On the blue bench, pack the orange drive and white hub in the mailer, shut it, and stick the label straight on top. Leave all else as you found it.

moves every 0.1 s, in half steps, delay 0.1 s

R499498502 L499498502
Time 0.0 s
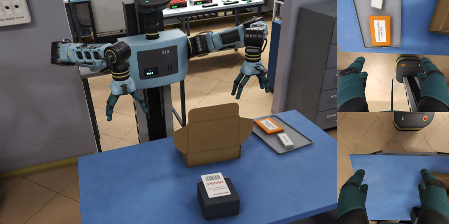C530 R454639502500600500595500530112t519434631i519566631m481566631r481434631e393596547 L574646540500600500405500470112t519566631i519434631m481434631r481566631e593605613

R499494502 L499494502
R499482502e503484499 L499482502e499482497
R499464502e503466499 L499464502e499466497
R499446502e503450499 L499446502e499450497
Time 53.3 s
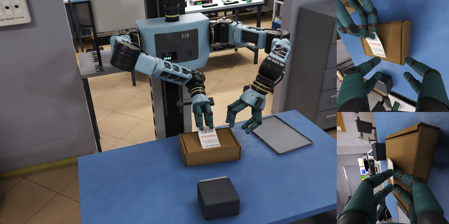C530 R525660500511549413494587548000t519495631i519506631m481506630r481494630e456596527 L552651486452586483587550506050t519533631i519467632m481467631r481533631e605606568

L459502490503500499500
L432504482504500500500
L409506475506500500500
L393506471506500500500
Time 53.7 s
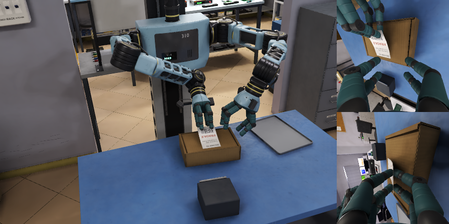C530 R525660500511549413494587548000t519495631i519506631m481506630r481494630e456596527 L543652483452586485587550507050t519533631i519467632m481467631r481533631e598607563

L387508471506502500500e405498446
L397510473506502502500
L414516477504500501500
L443528486
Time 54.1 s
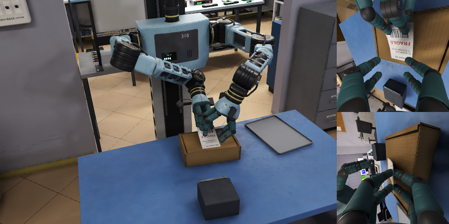C530 R525660500511549413494587548000t519495631i519506631m481506630r481494630e456596527 L525654478451586489586550508050t519533631i519467632m481467631r481533631e583607555

L466538493
L486542499500500500500
L496536500
L497524503
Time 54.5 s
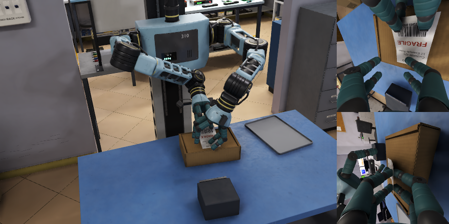C530 R525660500511549413494587548000t519495631i519506631m481506630r481494630e456596527 L521660477451586489586550508048t519531631i519467632m481467631r481533631e578610553

hold
Lt499505501
hold
Lt500507502
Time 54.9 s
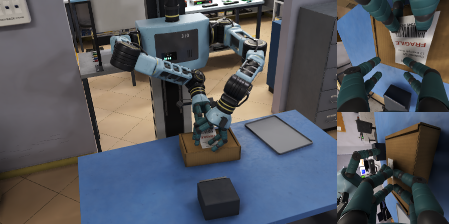C530 R525660500511549413494587548000t519495631i519506631m481506630r481494630e455596527 L521661477452587490587549508046t518529630i519467632m481467631r481533631e578610553

Lt500508502
R499498504t500505498i500493497m500494497r500506497 Lt500509502
Rt500501500i500501500m500501500r500501500 L497510501t500510502
R498498506502500501500t500498500i500502500m500502500r500498500 L497510501t500510502
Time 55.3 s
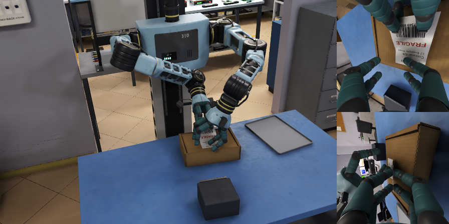C530 R525660500511549413494587548000t519494631i519507631m481507630r481494631e455596527 L521660477452587490587549508046t519529630i519467632m481467631r481533631e578610553

R497498507t500496500i500504500m500504500r500496500 Lt500511502
R498498510504500500500t500489500i500509500m500509500r500490500 Lt500512502
R498498510i500510499m500510500r500490500 Lt500513502
R498498510i500508498m500506500r500493500
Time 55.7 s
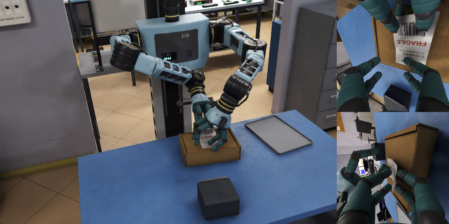C530 R525660501511550414494587550015t519486631i519517632m481515631r481486631e455596527 L521660477452587490587549509047t519529631i519467632m481467631r481533631e578610553

R496498509 Lt500514502
R496498511502500501500 Lt500515501
hold
Ri500500499 Lt499516501
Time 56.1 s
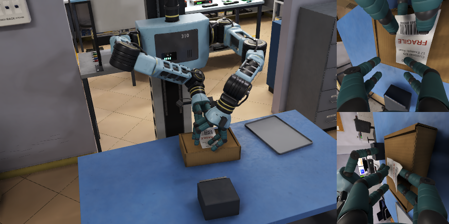C530 R525660501512550414493586550021t519483631i519521631m481517631r481483631e455596527 L521660477452587490587549509047t519530631i519467632m481467631r481533631e578610553

R497496507502502501500i500499499
Lt499516501
Ri500498499 Lt500517501
hold
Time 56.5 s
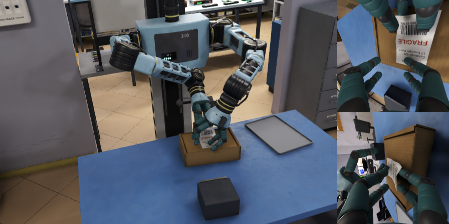C530 R525660501512551415494586550021t519483631i519520631m481517631r481483631e455596527 L521660477452587490587549509048t518531631i519467632m481467631r481533631e578610553

Ri500497499
R499500502502500501500i500498500 Lt500518500
R499500502
R499500504502500501500i500499501 Lt500518500
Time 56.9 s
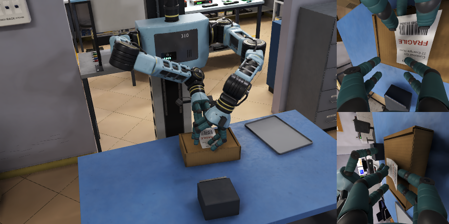C530 R524660502511551415493586551018t519483631i519518630m481517631r481483631e455596527 L521660477451587490587549509049t518532631i519467632m481467631r481533631e577610553

Lt500518500
hold
Lt500518500
hold
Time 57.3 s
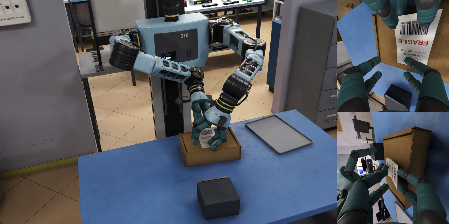C530 R524660503511552415493586551018t519483631i519517631m481517631r481483631e455595527 L521660477451587490587549509049t518532631i519467632m481467631r481533631e577610553

Lt500519500
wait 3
R503502499
hold
Lt500519500
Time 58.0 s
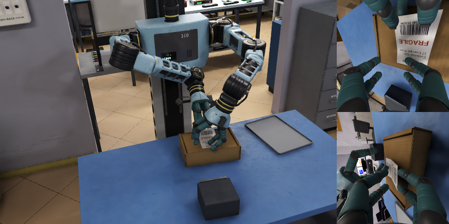C530 R524660503511552415493586551018t519483631i519517631m481517631r481483631e455596527 L521660477451587490586549509049t518532631i519467632m481467631r481533631e577610553

hold
Lt501520500
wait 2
R500500504502500501500
R499500508504500500500
R500498511506500500500
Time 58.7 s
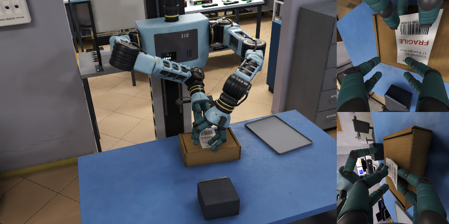C530 R524660503511552415493585552018t519483631i519517631m481517631r481483631e455596527 L521660477451587490586549509050t519532631i519467632m481467631r481533631e577610553

R499498513506500500500
R500498517508500501500 Lt500521500
R499498523510500502500 L504512501
R497498529512502502500 L504498501
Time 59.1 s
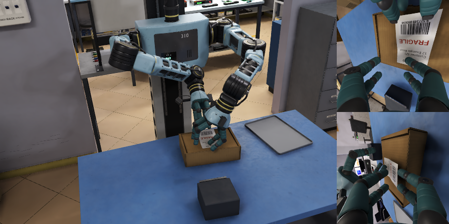C530 R524660505511556418493583555018t519483631i519517631m481517631r481483631e454595527 L521660477451587490586549509050t519533631i519467632m481467631r481533631e577610553

R495496530514502503500 L500484506499500502500
R474494518516508502500 L478486534506500502500
R448492501519514501500 L456498562512502502500t500513499e521494506
R417490487523520501500 L458518559t500504500
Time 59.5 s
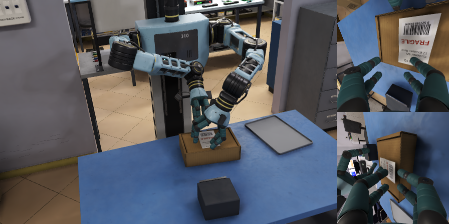C530 R522659509508563423493578562018t519483631i519517631m481517631r481483631e450595526 L519658480451587491586550510066t519549631i519467632m481467631r481533631e580609554

R398488480525524501500e403482501 L473534537t500498500
R386486473526524499500e387482510 L490536513t500494501
R384486468526522499500 L495530507503500503500t501493501
R381484464524518499500 L492508503t502493501
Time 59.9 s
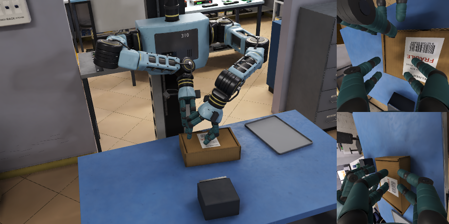C530 R505657506499573432502568573018t519483631i519517631m481517631r481483631e432592527 L516659485452588495587548511060t517543631i519467632m481467631r481533631e580609554

R380482466523514501500 L489488506t502494501
R386482468520512499500 L487486534498498506500t502496501
R398482475517510500500 L489492562496498505500t501495500
R421484482513508499500 L494512560t500497500
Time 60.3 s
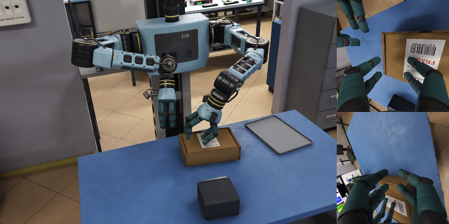C530 R487655501495581441508559580018t519483631i519517631m481517631r481483631e416591532 L514659486452587496587548511054t519537632i519467632m481467631r481533631e582609554

R442488488511506500500 L499528536497500503500
R465494491 L502528511
L501516503
L499496502t499502500e497490497
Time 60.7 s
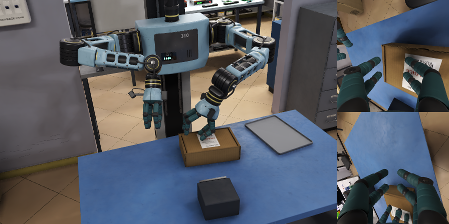C530 R475653498494585447512553584018t519483631i519517631m481517631r481483631e405592539 L514661494451587493586550511048t519531631i519467632m481467631r481530631e588610557

Re504494500 L502478501r500505501e500484500
R500498500 L520478504t499503500
L540486507t500501500r500503500
L538512508r500501500
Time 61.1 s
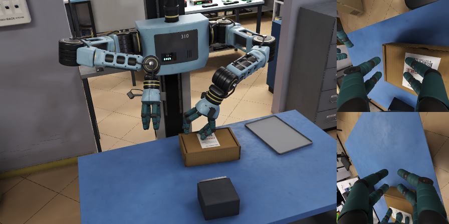C530 R475653497493585448512553584018t519483631i519517631m481517631r481483631e405592539 L515658494451587494586550511051t518533631i519467632m481467631r481533631e591608558

L522530504r500499500
L506530502r500499500
L501516503
L497496501
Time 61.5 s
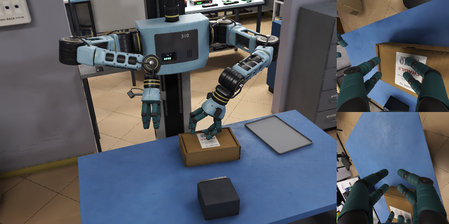C530 R475653498493585447512553584018t519483631i519517631m481517631r481483631e405591539 L519661494451587493586550511048t518531631i519467632m481467631r481530630e592609559

L499478502r500505501
L520476504
L540486507
L538512508r500501500
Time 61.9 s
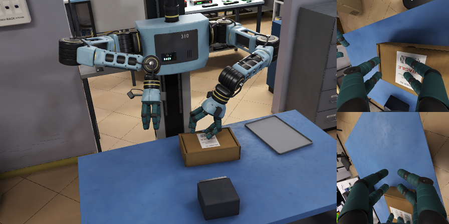C530 R475653497493585448512553584018t519483631i519517631m481517631r481483631e405592539 L521658494451587494586550511050t519533631i519467632m481467631r481533631e594609560

L521530506r500499500e509510505
L506530502r500499500
L499516502
L497496501r500503501
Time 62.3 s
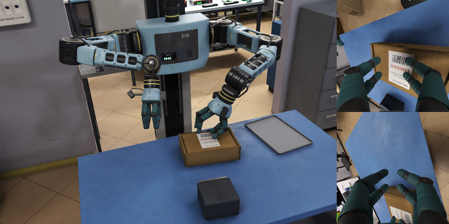C530 R475653498493585447512553584018t519483631i519517631m481517631r481483631e405591539 L525661495450587493586550511048t518531631i519467632m481467631r481530630e596609561

L498478495
L500476466504500501500r500505501
L505486442r500503500
L504512450r500501500
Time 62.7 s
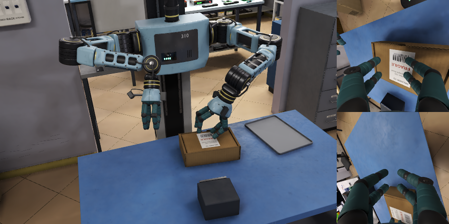C530 R475653498493585448512553584018t519483631i519517631m481517631r481483631e405591539 L525658492451587495586550511050t519533631i519467632m481467631r481533631e592609559

L504530474r500499500
L502530494
hold
Lr500505501
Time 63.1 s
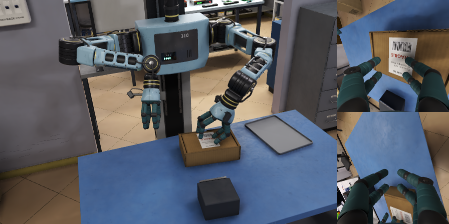C530 R475653498493585447512553584018t519483631i519517631m481517631r481483631e405591539 L526661487451587494586550511048t518531631i519467632m481467631r481528630e589610557

hold
Lt500504501r500508501
Lt500505501r500509502
Lr500510502
Rt500494500i500506500m500506501r500494501 L496510500t500506502r500512502
Rt500482500i500518500m500518501r500482501 L496498500t500507502r500513502
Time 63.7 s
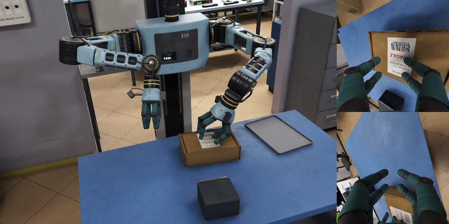C530 R475653498493585447512553584020t519482631i519518631m481518631r481482631e405591539 L526661487451587494586549511048t518530631i519467632m481467631r481528630e588610557

Rt500480500i500520500m500520500r500480500 L497482501
L499466502t500506501r500513501e501482498
L503448503t500503500e504472500
Rr500496500 L509434510t500498499r500500499
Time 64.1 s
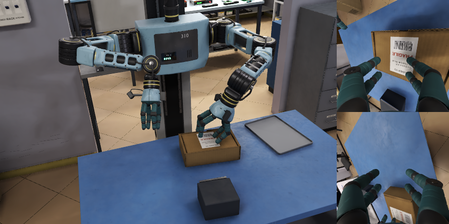C530 R475653497493585448512553584058t519463631i519537631m481536631r481464631e405591539 L525656486451587495586550512054t519537632i519467632m481467631r481540632e589608557

L521428519t500496499r500494499
Rm500501500 L553434535r500493499
L584446554r500495500
L603454566r500497500e592484568
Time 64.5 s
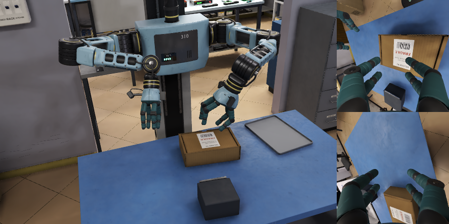C530 R475653498493585448512553584059t519462631i519538631m481538631r481462631e405592539 L533645491450587494586550511050t519533631i519467632m481467631r481535631e597603562

L606462569500502500500e585486569
L590468561
L570478546500502500500
L540486529
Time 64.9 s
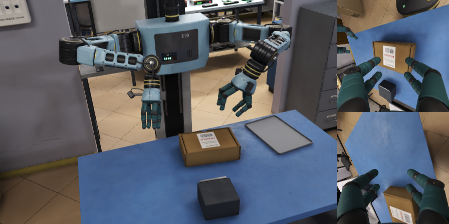C530 R475653498493585448512553584059t519462631i519538631m481538631r481462631e405591539 L547640500450587494586550511050t519533631i519467632m481467631r481534631e607602571

hold
hold
hold
hold
hold
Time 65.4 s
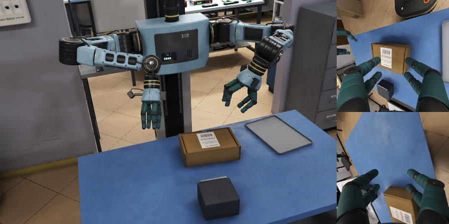C530 R475653498493585448512553584059t519462631i519538631m481538631r481462631e405591539 L551639503450586494586550510050t519533631i519467632m481467631r481533631e611602575

hold
R499498504
hold
hold
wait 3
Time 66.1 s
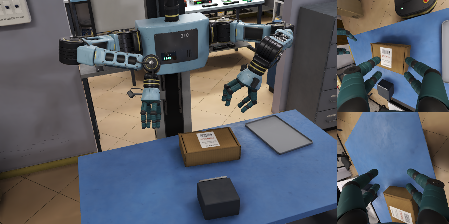C530 R475653498493585448512553584059t519462631i519538631m481538631r481462631e405591539 L551639503450586494586550511050t519533631i519467632m481467631r481533631e611602575

hold
hold
hold
hold
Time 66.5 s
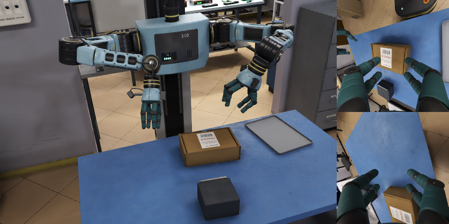C530 R475653498493585448512553584059t519462631i519538631m481538631r481462631e405591539 L551639503450586494586550511050t519533631i519467632m481467631r481533631e611602575

done
